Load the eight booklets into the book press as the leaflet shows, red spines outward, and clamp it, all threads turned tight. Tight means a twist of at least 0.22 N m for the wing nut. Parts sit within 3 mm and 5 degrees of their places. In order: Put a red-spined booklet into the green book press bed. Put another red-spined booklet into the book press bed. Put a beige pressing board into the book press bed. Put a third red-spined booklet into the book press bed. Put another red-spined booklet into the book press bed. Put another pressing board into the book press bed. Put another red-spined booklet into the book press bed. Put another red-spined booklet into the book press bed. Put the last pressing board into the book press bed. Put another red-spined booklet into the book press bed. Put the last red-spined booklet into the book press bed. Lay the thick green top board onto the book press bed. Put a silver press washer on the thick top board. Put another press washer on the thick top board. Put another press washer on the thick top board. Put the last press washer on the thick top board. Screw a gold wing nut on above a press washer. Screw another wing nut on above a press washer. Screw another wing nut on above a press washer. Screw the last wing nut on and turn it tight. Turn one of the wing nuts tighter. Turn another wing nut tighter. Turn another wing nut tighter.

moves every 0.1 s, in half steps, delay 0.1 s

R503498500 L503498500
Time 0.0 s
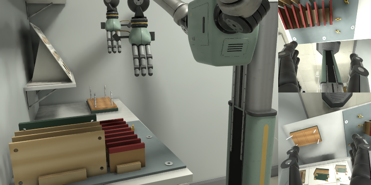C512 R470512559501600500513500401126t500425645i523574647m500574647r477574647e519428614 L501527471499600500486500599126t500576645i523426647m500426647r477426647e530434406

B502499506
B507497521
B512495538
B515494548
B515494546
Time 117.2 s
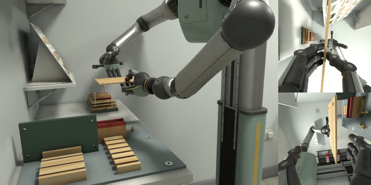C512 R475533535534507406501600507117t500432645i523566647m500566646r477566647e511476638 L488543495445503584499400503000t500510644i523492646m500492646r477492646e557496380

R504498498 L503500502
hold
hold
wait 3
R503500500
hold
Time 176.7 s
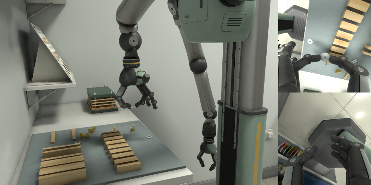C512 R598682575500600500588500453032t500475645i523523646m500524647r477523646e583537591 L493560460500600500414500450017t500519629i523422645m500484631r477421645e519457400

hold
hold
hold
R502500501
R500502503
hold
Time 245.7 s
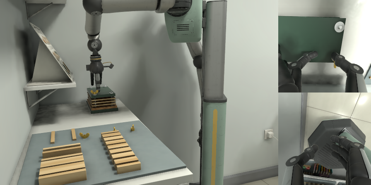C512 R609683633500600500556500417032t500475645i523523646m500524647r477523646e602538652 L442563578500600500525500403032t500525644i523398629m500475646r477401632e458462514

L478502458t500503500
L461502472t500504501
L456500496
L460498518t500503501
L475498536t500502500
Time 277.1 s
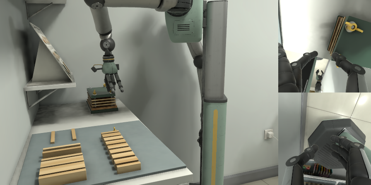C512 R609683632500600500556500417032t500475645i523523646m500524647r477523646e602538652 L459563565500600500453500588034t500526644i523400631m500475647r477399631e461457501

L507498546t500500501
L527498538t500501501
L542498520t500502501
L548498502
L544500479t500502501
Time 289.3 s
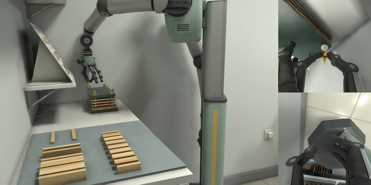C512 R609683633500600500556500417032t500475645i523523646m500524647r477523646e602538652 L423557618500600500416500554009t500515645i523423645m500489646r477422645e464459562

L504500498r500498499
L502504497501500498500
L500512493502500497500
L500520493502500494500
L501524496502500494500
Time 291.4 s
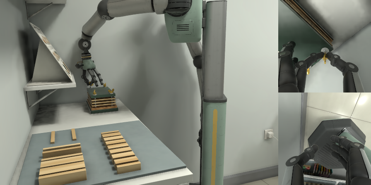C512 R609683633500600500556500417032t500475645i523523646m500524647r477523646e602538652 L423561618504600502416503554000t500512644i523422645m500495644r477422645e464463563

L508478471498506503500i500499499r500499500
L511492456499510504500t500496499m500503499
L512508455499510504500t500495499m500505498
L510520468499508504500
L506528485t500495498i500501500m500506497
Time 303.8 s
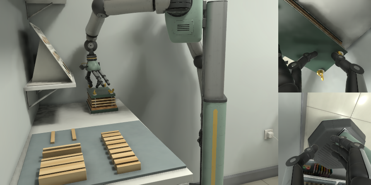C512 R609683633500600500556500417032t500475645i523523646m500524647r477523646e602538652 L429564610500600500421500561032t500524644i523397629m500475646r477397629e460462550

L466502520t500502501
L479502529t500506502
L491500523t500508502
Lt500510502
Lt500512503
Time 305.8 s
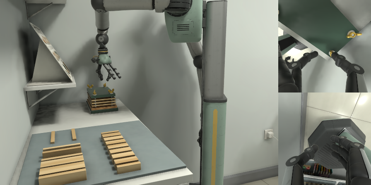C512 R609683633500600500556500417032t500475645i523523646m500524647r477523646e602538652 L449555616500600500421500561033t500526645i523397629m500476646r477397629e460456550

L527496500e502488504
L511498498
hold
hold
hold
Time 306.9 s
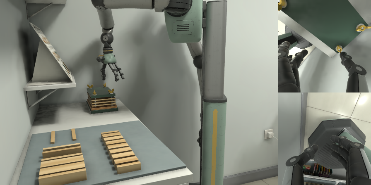C512 R609683633500600500556500417032t500475645i523523646m500524647r477523646e602538652 L454554617500600500421500561098t500557649i523416642m500441650r477417642e460453550

Lt500513497m500490497
Lt500505498
Lt500502499i500502501m500499499r500502501
L488486499500488500500t500497499i500505501m500504500r500505501
L471464499502470501500t500494499i500508500m500507500r500508500
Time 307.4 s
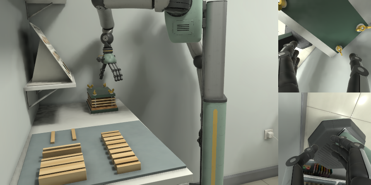C512 R609683633500600500556500417032t500475645i523523646m500524647r477523646e602538652 L453554617500600500420500560126t500574645i523426646m500427647r477426646e460453550

L454458499502456501500t500491500i500510500m500509500r500511500e500474493
L444468500503448500500t500490500i500511500m500510500r500511500e503476502
L440492502503444500500t500491500i500511500m500511500r500511500e500500503
L438514501503442500500t500492500i500511500m500511500r500511500
L441530500503444500500t500494500i500511500m500511500r500511500
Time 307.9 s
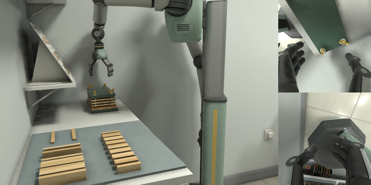C512 R609683633500600500556500417032t500475645i523523646m500524647r477523646e602538652 L439548617500600502402499518103t500562646i523442647m500442647r477442647e460449550

L441538500503444500500t500494500i500511500m500511500r500511500
L446536501503448500500t500493499i500511500m500511500r500511500
L456530501502456501500t500492499i500511500m500511500r500511500
L468520500503468502500t500491499i500512500m500512500r500512500
L481512499502480501500t500491500i500512500m500512500r500512500
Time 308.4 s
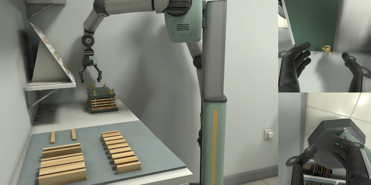C512 R609683633500600500556500417032t500475645i523523646m500524647r477523646e602538652 L425557618499600504404500471077t500553645i523458647m500458647r477459647e461460555

L490506498502490501500t500490500i500512500m500512500r500512500
Lt500490500i500511500m500512500r500511500
Lt500490500i500505500m500505500r500505500
L502496497500500500500t500489500i500505500m500505500r500504500
Lt500489500
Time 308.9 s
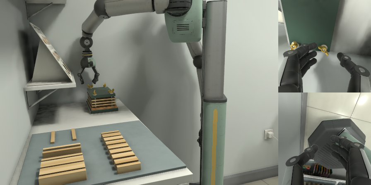C512 R609683633500600500556500417032t500475645i523523646m500524647r477523646e602538652 L422559618499600505406500465050t500540645i523472647m500472647r477473647e461462556

Lt500488500
Lt500496499i500503499m500503499r500503499
Lt500490497i500506498m500507498r500507498
L503506500500496500500t500498500i500504500m500503500r500503500
L503518500500490500500t500495501i500505501m500505501r500505501
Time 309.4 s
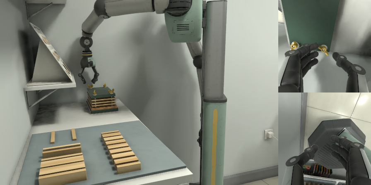C512 R609683633500600500556500417032t500475645i523523646m500524647r477523646e602538652 L422559618499600505406500465032t500528644i523478646m500478646r477478646e461462556

L503526500500486500500t500494501i500507501m500507501r500506501
L501528498500484500500t500491500m500510500r500510500
L501522498500488500500t500489500i500506500m500506500r500506500
L502510497500494500500t500490500i500505500m500502500r500505500
Lt500497499i500503499m500504499r500502499
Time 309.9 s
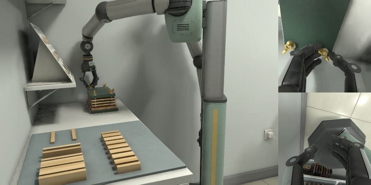C512 R609683633500600500556500417032t500475645i523523646m500524647r477523646e602538652 L423565618499600504411501454017t500518645i523486647m500484647r477486647e462467558

L500500497t500499498m500505498
L501500498502524501500t500495497i500506498m500510497r500506498
L501500498500566503500t500494498i500506499
L500498497500598507500t500493498r500505499
L501498498500606507500t500493498i500503499m500510497r500503499
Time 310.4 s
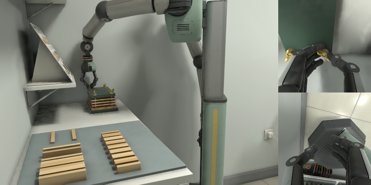C512 R609683633500600500556500417032t500475645i523523646m500524647r477523646e602538652 L423565618499600505401500485012t500515643i523492645m500485647r477492645e463466558

L501500498499606504500t500493497i500502499m500511497
L503500500499608504500t500492497i500502499m500512497r500502500
L503498500500608507500e501484506
L504498498500608507500t500491496m500512496
L504500498501608506500t500496498i500499500m500509497r500499500e497496500
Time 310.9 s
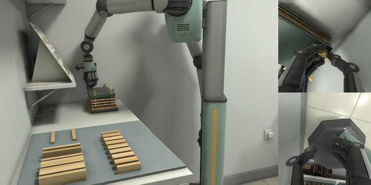C512 R609683633500600500556500417032t500475645i523523646m500524647r477523646e602538652 L423565619498600505435495576012t500514644i523495644m500485648r477495645e463460561

L504500498501608506500t500496499i500498501r500498501e500504497
Re502500501 L504500498499596504500e500502500
L504500498499576504500t500493498i500499500r500499500e503500502
R502500501 L504498498500548503500
L504500498502522501500t500491496i500501499m500509497r500501499
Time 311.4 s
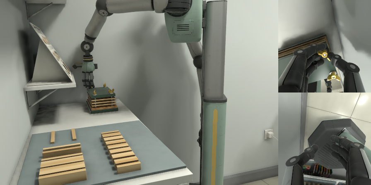C512 R609683633500600500556500417032t500475645i523523646m500524647r477523646e602538652 L423565619498600505514496599013t500516644i523493645m500485648r477493645e463459561

L504500498t500490496
Lt500488495i500502499m500511496r500502499
Lt500487495m500512496r500503499
Lt500489495i500500501m500510496r500501500
L504498498t500498498i500492502m500503498r500492502
Lt500508500i500483502m500494498r500482502
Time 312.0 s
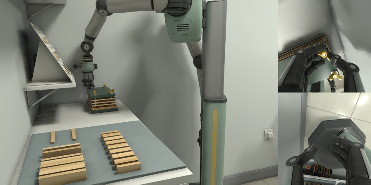C512 R609683633500600500556500417032t500475645i523523646m500524647r477523646e602538652 L423565619499600505517495599014t500516644i523495644m500484648r477496644e463458561

L505496496t500511501i500482502m500491499r500482502
L505484496t500512501i500486501m500490500r500486501
L505464496500502500500t500510501m500492500
L510456490500482500500t500507500i500497500m500497500
L516460477498454499500t500502500m500501500
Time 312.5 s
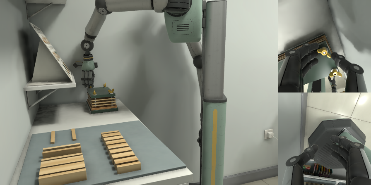C512 R609683633500600500556500417032t500475645i523523646m500524647r477523646e602538652 L423562619499600505518495598034t500526645i523476647m500475647r477476647e463456560

L525472464498430496500t500499500m500501500
L533478457501414496500m500501500
L535484454501408496500t500498500
L537482455499406494500
L538482456499406494500t500499500
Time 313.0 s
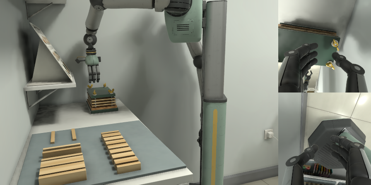C512 R609683633500600500556500417032t500475645i523523646m500524647r477523646e602538652 L430555610498600504454495589036t500528645i523475646m500475646r477475647e458454545

L535482456498404496500e492494448
Re499500502 L537484455498404496500e497482456
L538484456498404496500e498480457
L538486456498402496500e500478458
L537486455498404496500e500486461
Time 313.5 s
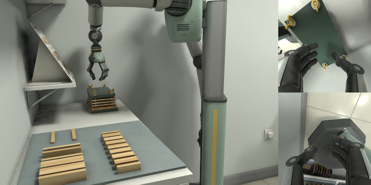C512 R609683633500600500556500417032t500475645i523523646m500524647r477523646e602538652 L440551598498600503402498519035t500527645i523475646m500475646r477475647e457452530

Re500500500 L537492455498402496500e503484461
L538502453498402496500e502494462
L539512454500400497500e502510455
L539518454500396497500e503516458
L541528453498396496500e503512465
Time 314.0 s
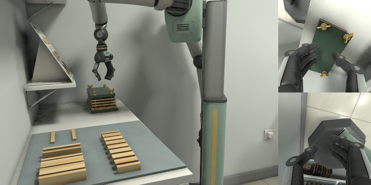C512 R609683633500600500556500417032t500475645i523523646m500524647r477523646e602538652 L450550586499600501426500433035t500527645i523475646m500475646r477475647e457450519

L539532454497400498500e503522465
Re500500500 L532530461498416499500e502528470
L524520473498440499500
L513512485500466500500
L506506495
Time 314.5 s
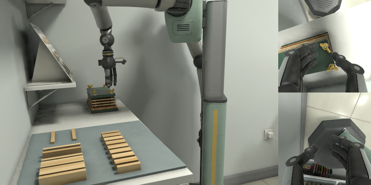C512 R609683633500600500556500417032t500475645i523523646m500524647r477523646e602538652 L459558576500600500498500400035t500527645i523475646m500475646r477475647e458455510

L503500500500498500500
hold
L503498500
L503504500500498500500t500497500i500503500m500503500r500504500
L504518501500494500500t500493500i500507500m500507500r500507500
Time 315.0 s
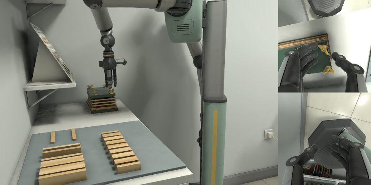C512 R609683633500600500556500417032t500475645i523523646m500524647r477523646e602538652 L460559575500600500504500400035t500527645i523475646m500475646r477475647e458456509

L506528499500492500500t500490500i500510500m500510500r500510500
L504528501500490500500t500488500i500511500m500511500r500511500
L503522500t500496499i500502499m500502499r500502499
L503510500499498502500t500488496i500506498m500506498r500506498
Lt500491496
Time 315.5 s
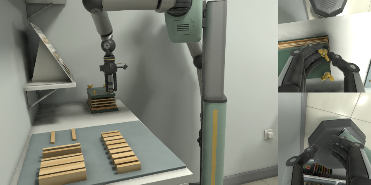C512 R609683633500600500556500417032t500475645i523523646m500524647r477523646e602538652 L460565575500600500510500401015t500516645i523486646m500484647r477486647e458461510

L503500500500498500500t500491497i500505499r500505499
L501500498500524500500t500492497i500504499m500507498r500504499
L501500498500568500500t500492497i500503499m500509498r500504499e500486507
L500500500501596498500t500491496i500503499m500510497
L502500501501606498500t500491496i500503499m500511497r500503499e498476510
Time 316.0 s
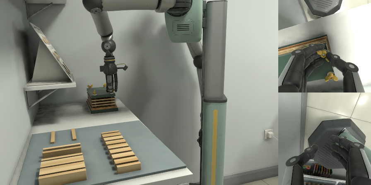C512 R609683633500600500556500417032t500475645i523523646m500524647r477523646e602538652 L460565575500600499487499401011t500512643i523491644m500483646r477491645e458460511

L502500501502608501500t500490495m500512496r500503499
L503500502502610501500t500489495i500503499
L503500502500608500500t500488495m500513496r500502499e498478516
L503500502500608500500t500487495r500502500
L506500502500610500500t500487494i500502499m500514495r500502499
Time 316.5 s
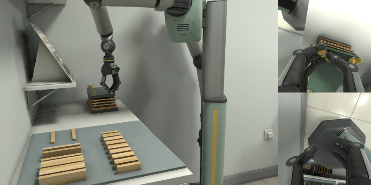C512 R609683633500600500556500417032t500475645i523523646m500524647r477523646e602538652 L459565575500600500409500458010t500512643i523494643m500484647r477494643e458454514

L506500502501608498500t500486494m500515495r500502500e500476517
L506500502501610498500i500502500
L507500500500608500500t500488494i500501500m500514495e499496504
L509500501500608500500t500489495i500500501r500499500
L508500499501608498500t500490496i500499501m500513495e500506497
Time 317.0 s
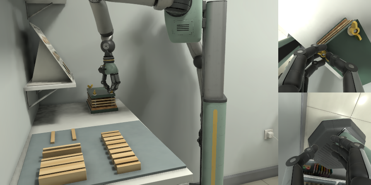C512 R609683633500600500556500417032t500475645i523523646m500524647r477523646e602538652 L459565576500600499417500555010t500511643i523496643m500484647r477497643e458449518

L508500499501608498500t500491497i500498501m500513496r500498501
L508500499502610501500t500492497m500512496
L508500499502608501500e500504497
L510500497500608500500t500492497i500498500r500499500
L508500496501598498500t500493497m500511496r500499500e500504500
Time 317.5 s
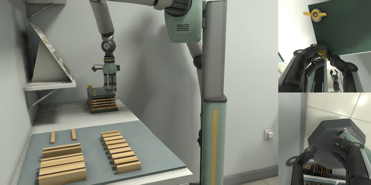C512 R609683633500600500556500417032t500475645i523523646m500524647r477523646e602538652 L460565577499600500503500600011t500512644i523494644m500484647r477495644e458448518

L508500496500578500500t500494498i500498501r500498501e500512497
L505500496500548500500e499510494
L505500496500524500500m500511496r500499500
Lt500491496i500501500m500511497r500501500
hold
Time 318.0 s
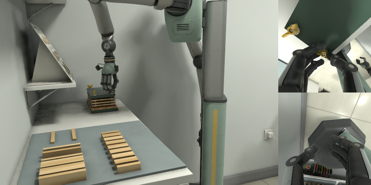C512 R609683633500600500556500417032t500475645i523523646m500524647r477523646e602538652 L460565577500600500557500582013t500513644i523492645m500482647r477493645e458449518

hold
Lt500493497i500499500m500510497r500498500
Lt500501499i500492501m500503498r500491501
L505498496t500511501i500485502m500496499r500484502
L505494496t500514501i500483502m500493499r500483502
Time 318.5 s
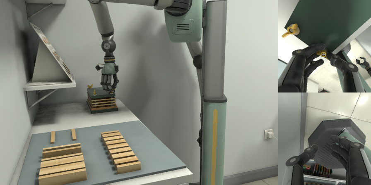C512 R609683633500600500556500417032t500475645i523523646m500524647r477523646e602538652 L460565577500600500557500582014t500513644i523490645m500482647r477490645e458449518

L505476496500504500500t500515501i500488501m500492500
L502458497500496500500t500512500m500494499
L497454498500474500500t500507500m500498500
L493458495500448500500t500501500
L488466496500426500500t500498500m500501500
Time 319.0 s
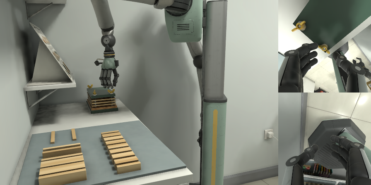C512 R609683633500600500556500417032t500475645i523523646m500524647r477523646e602538652 L460557576500600500546500589038t500530645i523475647m500474646r477475647e458445515

L486472495498414499500t500497500m500501500
L486474492497408500500
L485476494499404502500
L486480495500402500500e503502485
L487486494500404500500e503500492
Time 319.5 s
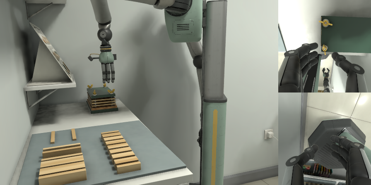C512 R609683633500600500556500417032t500475645i523523646m500524647r477523646e602538652 L456550575500600500465500594035t500527645i523475647m500475646r477475647e459446510

L486490492497402500500e500510493
L485494494497400500500e499518492
L486500495500400500500e500520490
L486504495500400500500e501504496
L486508492500396500500e501496506
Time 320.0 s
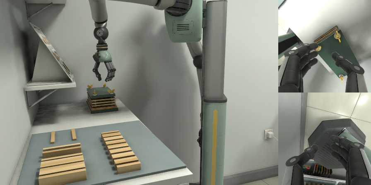C512 R609683633500600500556500417032t500475645i523523646m500524647r477523646e602538652 L452549573500600500404500527034t500527645i523475647m500475646r477475647e460448507

L485510494499394502500e500506497
L485512494499396502500e499520492
L486514492500396500500e500526497
L485512494500394500500e500506497
L486512492500394500500e500502500
